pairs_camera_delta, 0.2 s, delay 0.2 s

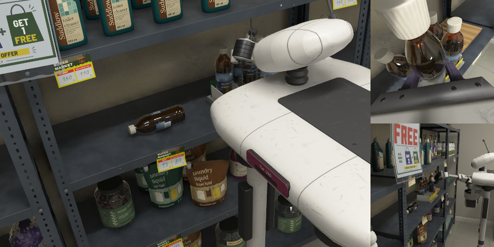R 241 -232 1593, 23 3 97, 97 4 -23, 59. Base. Camera 1881, -10 -84 -54

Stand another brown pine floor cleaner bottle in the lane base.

position x=+5 y=-2 z=+1 rotation rx=+0.1 ry=+1.1 rz=+0.6 grip=-8 | base forward=+0 left=+0 turn_left=+0.0
